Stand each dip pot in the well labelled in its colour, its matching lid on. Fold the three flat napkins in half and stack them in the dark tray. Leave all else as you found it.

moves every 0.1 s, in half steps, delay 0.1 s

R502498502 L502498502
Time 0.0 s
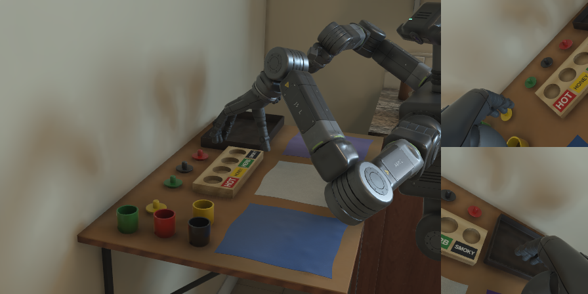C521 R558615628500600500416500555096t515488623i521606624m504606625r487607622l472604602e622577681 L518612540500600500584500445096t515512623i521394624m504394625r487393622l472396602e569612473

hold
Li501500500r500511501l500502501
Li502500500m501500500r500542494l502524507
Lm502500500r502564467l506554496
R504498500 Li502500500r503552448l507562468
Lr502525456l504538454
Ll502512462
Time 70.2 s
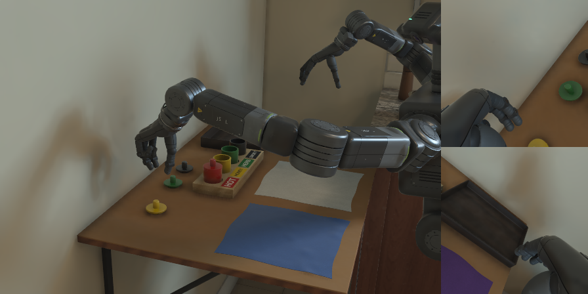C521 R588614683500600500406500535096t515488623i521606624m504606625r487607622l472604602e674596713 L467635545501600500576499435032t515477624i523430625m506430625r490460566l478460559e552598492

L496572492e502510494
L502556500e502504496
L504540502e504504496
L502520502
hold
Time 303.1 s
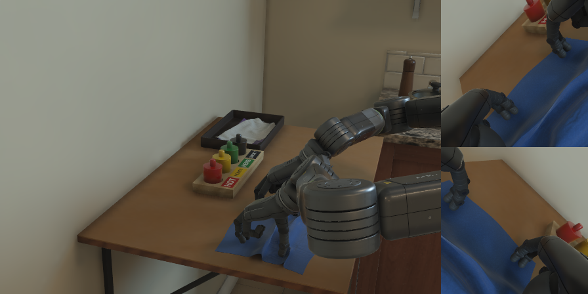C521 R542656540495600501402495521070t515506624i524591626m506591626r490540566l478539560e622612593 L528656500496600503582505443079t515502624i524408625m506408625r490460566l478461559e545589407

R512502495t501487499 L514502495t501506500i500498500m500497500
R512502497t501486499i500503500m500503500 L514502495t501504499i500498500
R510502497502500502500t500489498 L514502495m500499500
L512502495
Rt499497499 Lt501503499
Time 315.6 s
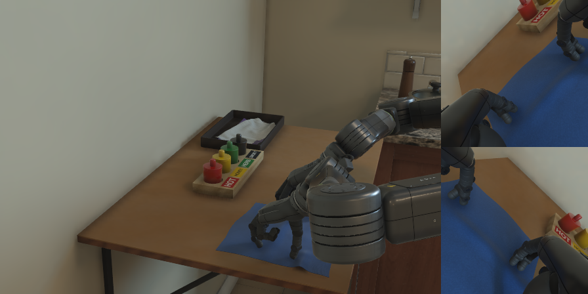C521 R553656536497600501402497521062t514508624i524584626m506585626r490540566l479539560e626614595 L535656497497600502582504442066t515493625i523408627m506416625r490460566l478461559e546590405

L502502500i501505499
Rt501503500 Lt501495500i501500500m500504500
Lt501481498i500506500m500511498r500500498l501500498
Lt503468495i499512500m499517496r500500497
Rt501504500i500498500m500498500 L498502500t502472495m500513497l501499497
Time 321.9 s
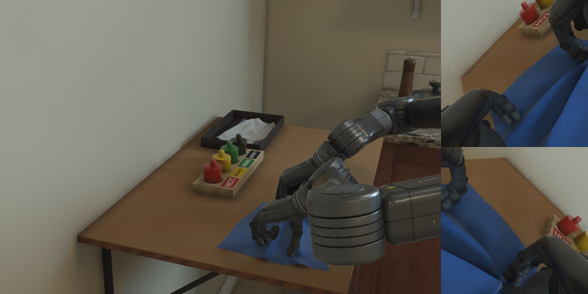C521 R549656538496600501402496521000t516541623i523555625m506555625r490541564l478540558e625613595 L534656498493600505582508443034t516474623i523425625m506424624r490460563l479461557e546591405

L498498500t499515503i501496501m500497502r500500502l500500502
L498498500i501495501l500501503
L498500500t499507501i500501500m500502500r500500501
L498502498t499506501i500502500m500502500r500500501
L498502498t499502501i500501500m500501500
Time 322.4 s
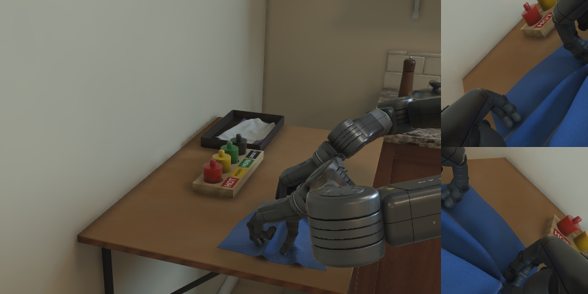C521 R549656538496600501402496521000t516541623i523555625m506555625r490541565l478539559e625613595 L533656499492600506581510443041t516479624i524423625m506424625r490460565l478461559e546591405

L496502498500500502500t499496500i500501500m500502500
Lt500487498i499505500m500505499r500500498l501499498
L494504498t501476494i499511498m500511497r500500497
Lt501476493i499511498m500511497l501500497
L494500500t501479493i499512498m500511497r500500497l501500497
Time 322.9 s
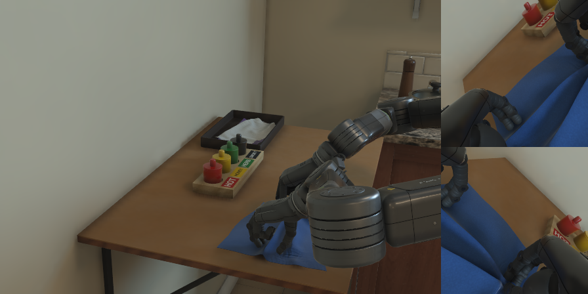C521 R549656538496600501402496521000t516541623i523555625m506555625r490541565l478539559e625613595 L532656498491599506581510443017t517464621i523432624m506432624r490460564l479460558e546591405

Lt500494499i500505499m500505499r500500497
L498496500502500502500t498517506i501494502m500495503r500500503l500500503
L498496500t498525507i502494502l500500503
Lt498520505i501495502r500499504
Lt499509502m500499501r500500502l500500502
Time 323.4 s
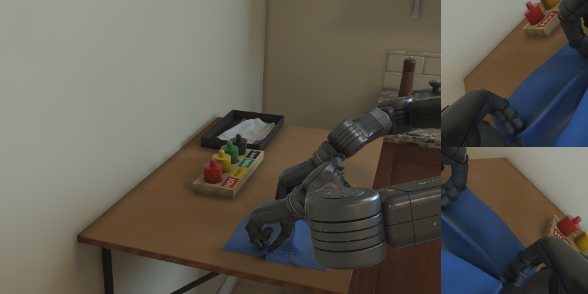C521 R549656538496600501402496521000t516541623i523555625m506555625r490541565l478539559e625613595 L531656498491599507581512443021t515469623i524432625m506433625r490460565l479461558e546591404

Lt499506501
L504502500i500501500l500500501
Lt500506501
R502500500t499496501i500501500m500501500 L504500500
R502498500i500502500m500502500r500500501l501500501 L504498500t500506502
R502496500t499490501i500507500m500507500 L504496500t500507502
R504494500t499495501i500503501m500502500 L504496498t500508501i500498500m500498500
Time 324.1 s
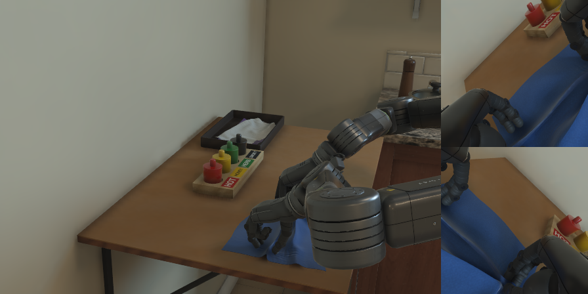C521 R549656538496600501402496521004t516539624i523557625m506558625r490541566l479539559e625613595 L530656499491599507581512443026t515474625i524433626m506433626r490460566l479461560e546591405

R504492500t499489501i500507501m500506500 L504494498t500508501i500497500m500497500
R502488500t499494500i500502500m500502500 L504490498t500505500i500499500m500499500
R502486500t499490500i500507500m500507500 L502486500t500507500i500496500m500496500
R502482500t500499500i500501500m500501500 L502482500t500498499i500499500m500499500
R502482500t500496500i500505500m500506500 L502482500t500501499i500494500m500494500
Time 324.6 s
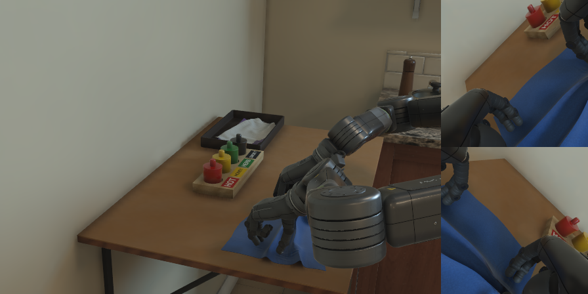C521 R549654538496600501402496521023t514527624i523565626m506565625r490541566l479539560e625612595 L531654498491599507581511443039t515482625i524429626m506429626r490460566l479461560e546590404

R502482500t501500500i500501500m500502500 L504482500t500497499i500498500m500498500
R504484498500500502500t500494500i500507500m500507500 L506484498t500504500i500493500m500493500
R504484498t500499500i500502500m500501500 L508486498t500501500i500498500m500499500
R504486498500500504500t500494500i500506500m500506500 L512486497500500502500t500506500i500494500m500494500
R504488500500500504500t500499500i500501500m500501500 L514488497502500502500t500501500i500499500m500499500
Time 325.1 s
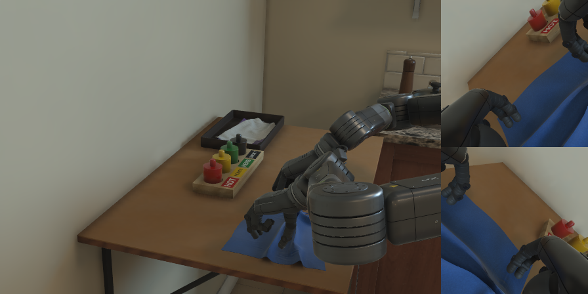C521 R549650538495600501402495521031t515524624i523570626m506570625r490541566l479539560e624611596 L532650498490599507581512443045t515483624i524423626m506423626r490460566l479461560e546589403

R506490500502500506500t500493500i500506500m500506500 L516490495502500502500t500506500i500494500m500494500
R508492498t500499500i500501500m500501500 L518492493502500502500t500501500i500499500m500499500
R508494498502500506500t500494500i500506500m500506500 L520494493t500506500i500494500m500494500
R508496498500500506500t500499500i500501500m500501500 L522496495502500504500t500502500i500499500m500499500e500494498
R508498498500500506500t500494500i500506500m500506500 L522498495t500507500i500494500m500494500e500496500
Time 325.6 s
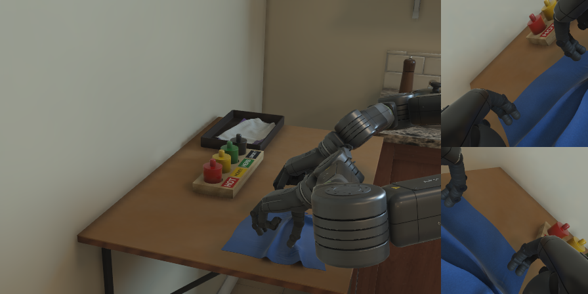C521 R550649538490600502403490521043t515518624i523576626m506576626r490541566l479539560e625611596 L536649497489599508581514443057t515489625i524417626m506417626r490460566l479461560e546588402

R508498498500500506500t500499500i500501500m500501500 L522496495502500504500t500502500i500499500m500499500
R508498498502500506500t500494500i500506500m500506500 L522498495t500507500i500494500m500493500
R508498498502500506500t500499500i500501500m500501500 L520498493502500502500t500502500i500498500m500498500
R506498498502500506500t500493500i500506500m500506500 L520498493t500507500i500493500m500493500
R506498500500500506500t501499500i500501500m500501500 L520498493502500502500t500502500i500497500m500498500
